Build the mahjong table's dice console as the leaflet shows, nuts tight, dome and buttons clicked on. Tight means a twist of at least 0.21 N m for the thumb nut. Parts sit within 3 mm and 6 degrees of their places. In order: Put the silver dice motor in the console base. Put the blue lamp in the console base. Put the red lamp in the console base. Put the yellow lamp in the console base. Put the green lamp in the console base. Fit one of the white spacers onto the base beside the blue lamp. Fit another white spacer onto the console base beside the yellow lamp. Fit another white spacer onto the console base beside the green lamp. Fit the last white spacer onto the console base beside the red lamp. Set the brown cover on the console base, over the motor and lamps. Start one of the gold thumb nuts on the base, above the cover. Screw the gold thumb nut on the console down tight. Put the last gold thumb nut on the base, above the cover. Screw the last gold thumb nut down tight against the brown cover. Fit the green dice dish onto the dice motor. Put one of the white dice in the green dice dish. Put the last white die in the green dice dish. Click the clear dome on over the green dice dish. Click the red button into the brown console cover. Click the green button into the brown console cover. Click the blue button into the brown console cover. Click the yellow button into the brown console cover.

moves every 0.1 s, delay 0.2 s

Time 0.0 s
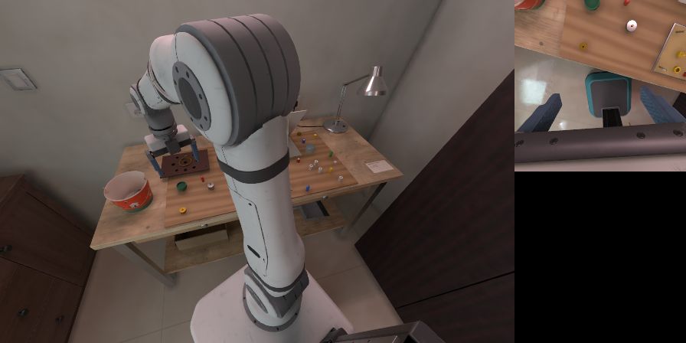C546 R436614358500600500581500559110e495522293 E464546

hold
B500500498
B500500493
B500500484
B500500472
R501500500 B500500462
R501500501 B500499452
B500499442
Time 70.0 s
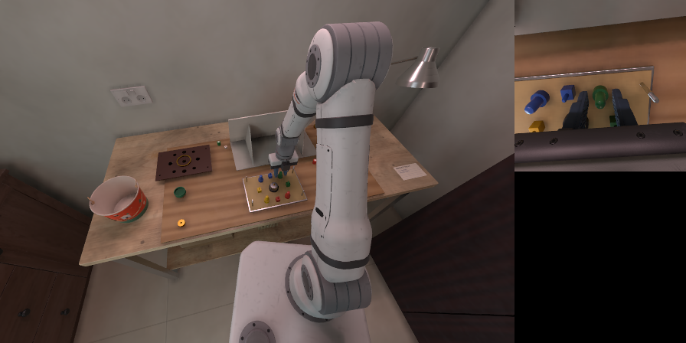C554 R527676367500600500597500523032e532536320 E505554

R524466503
R539470505
R548478506
R552486506
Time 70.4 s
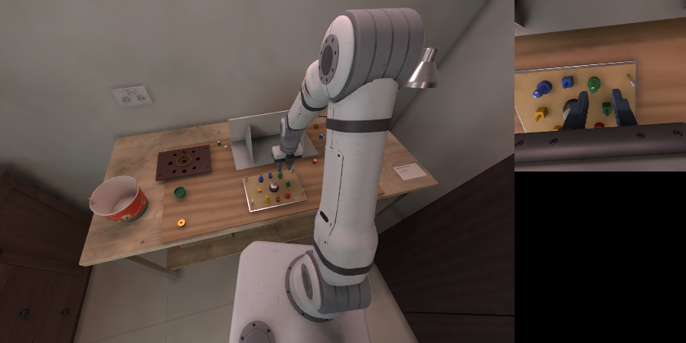C554 R531664367500600500597500523032e536530311 E505554

R554494505
R555502505
R555508506
R553515507
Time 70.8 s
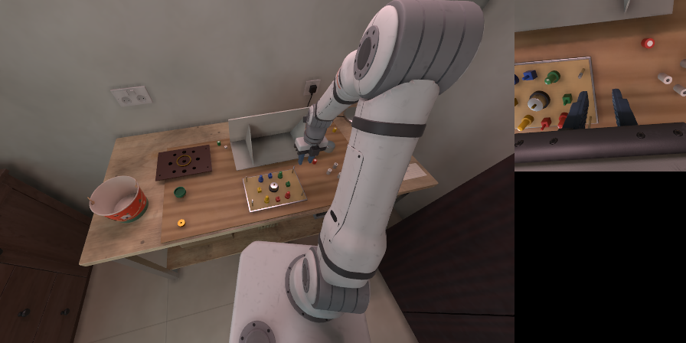C554 R553657370499600500597501523032e546529308 E505554

R551520507
R541523506
R526524504
R512519502
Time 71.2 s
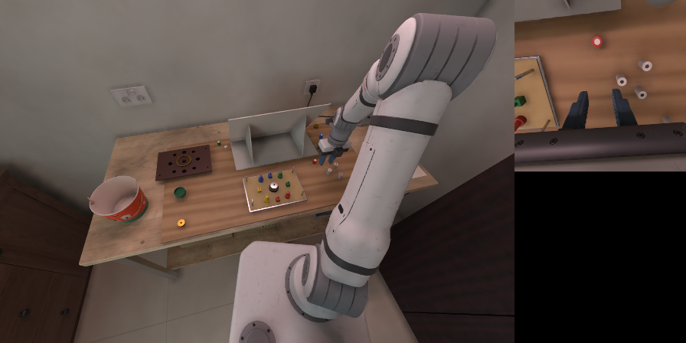C554 R576663372499600500597501523032e558534314 E505554

hold
hold
hold
R500500500
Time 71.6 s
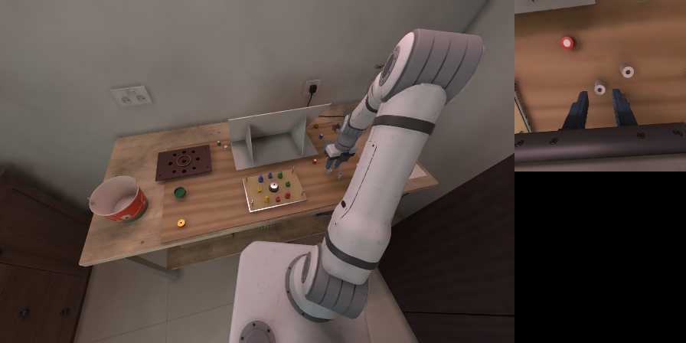C554 R584671373500600500597501523032e563539319 E505554

R500502500
R500511500
R499521500
R500525500
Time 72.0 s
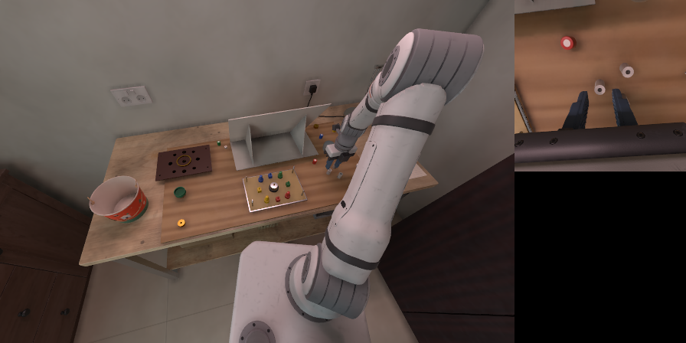C554 R584671373500600500597500523032e563539319 E505554

R500521500
R500511499
hold
hold
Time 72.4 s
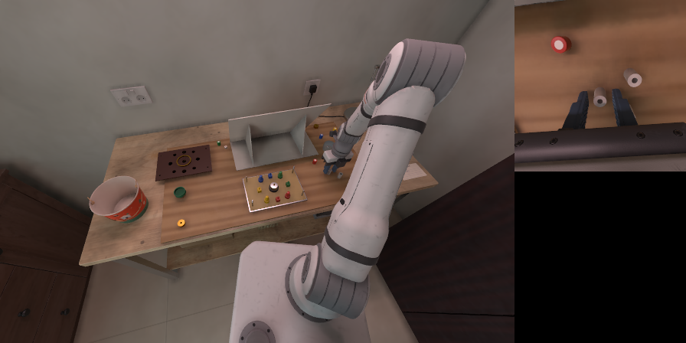C554 R584680373500600500597500523032e565544324 E505554

R500500500
R500500500500500500467
R500500500
hold
hold
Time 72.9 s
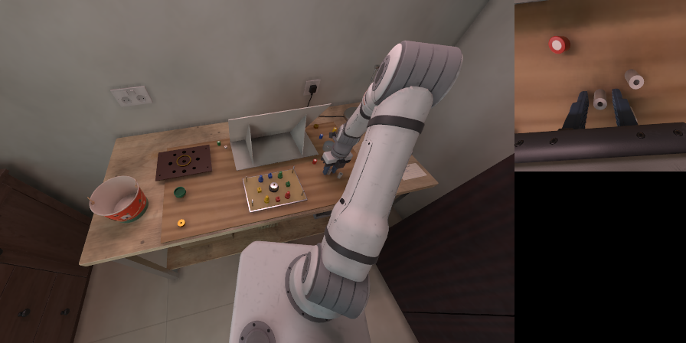C554 R584681373500600500597500523032e565544325 E505554

hold
hold
R499499500
R497496499
R491491498
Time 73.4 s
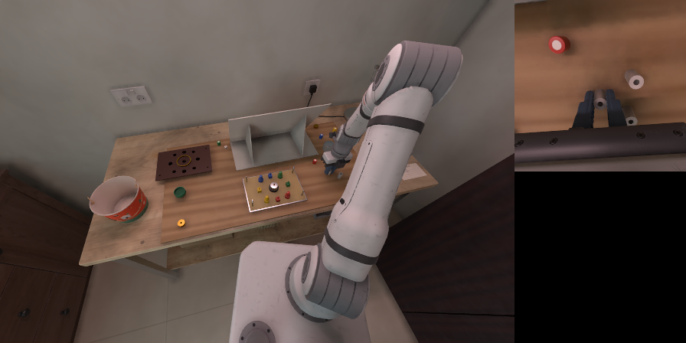C554 R584681373500600500597500523015e565544325 E505554

R476486494
R460483491
R452481490
R450480490
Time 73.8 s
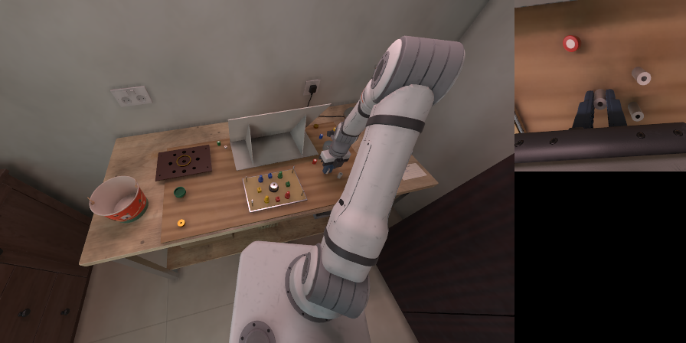C554 R578677372500600500597500522015e561541323 E505554

R450479490
R449479490
R449479490
R450479491
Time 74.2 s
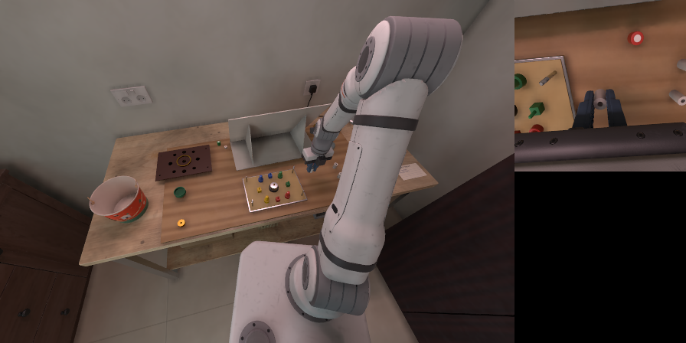C554 R557669368501600500597499523015e549533315 E505554

R449481493
R447484494
R446489495
R446493496
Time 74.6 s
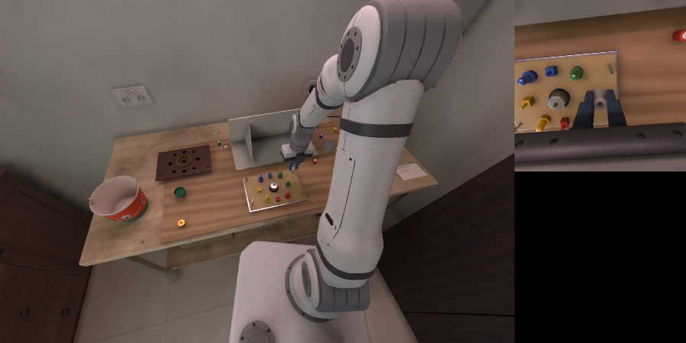C554 R535660364501600500597499523015e538528307 E505554

R445496496
R445500495
R446506495
R450512496
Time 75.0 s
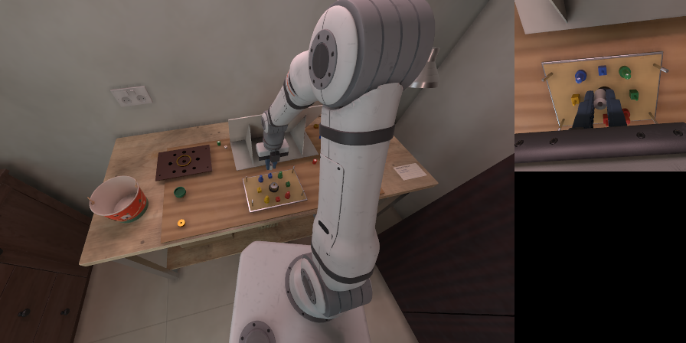C554 R514656362501600500597499523015e528527303 E505554

R464518498
R480521499
R492515500
R498508500
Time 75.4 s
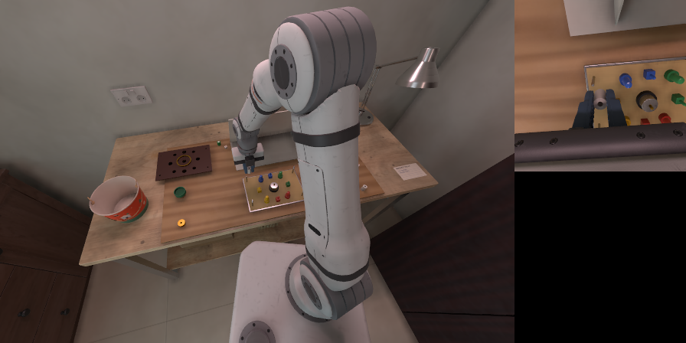C554 R492660360501600500597499523015e517531306 E505554

hold
hold
hold
R501502500
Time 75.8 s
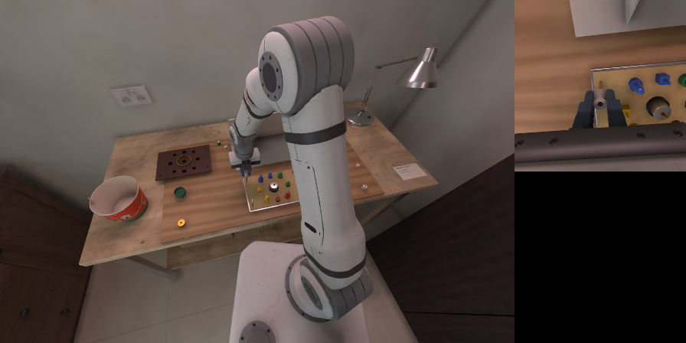C554 R489666360500600500597500523015e515533309 E505554

R501504500
R501506500
R500508500
R500517500
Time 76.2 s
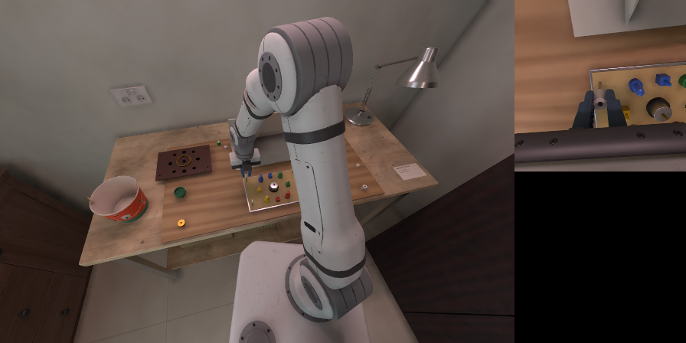C554 R489667360500600500597500523015e515533310 E505554

R500526500
R500524500
R500516500
R500507500
